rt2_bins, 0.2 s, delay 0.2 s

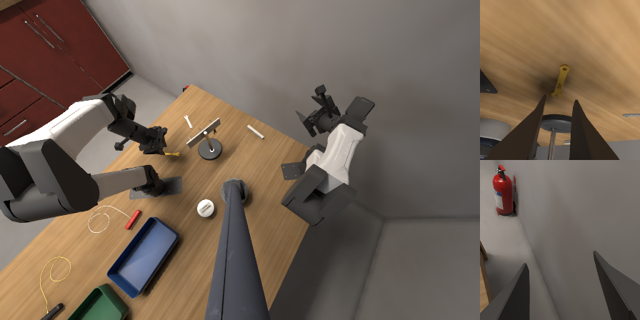R 284 -314 116, 81 16 -56, 45 -77 44, 75. L 200 263 41, -8 -50 -86, 99 -17 1, 32. Camera -105 -7 619, 36 -5 -93, -13 -99 0

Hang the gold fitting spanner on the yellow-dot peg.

0 128 128 128 128 128 128 0 127 127 118 129 128 129 180
